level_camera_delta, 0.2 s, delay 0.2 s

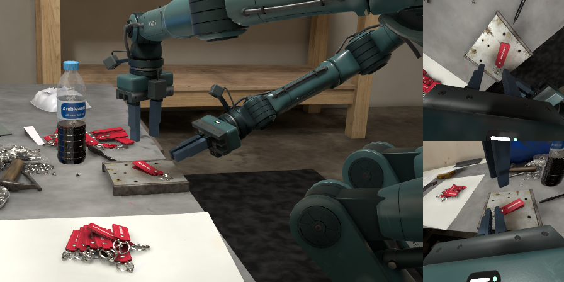R -46 419 1306, -80 34 -49, -52 -1 85, 7. L -114 374 1293, 1 100 0, 68 0 73, 40. Camera 484, 2 28 96, 100 -5 0

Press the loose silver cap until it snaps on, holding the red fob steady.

R524482515500500500523 L495491497500501500501
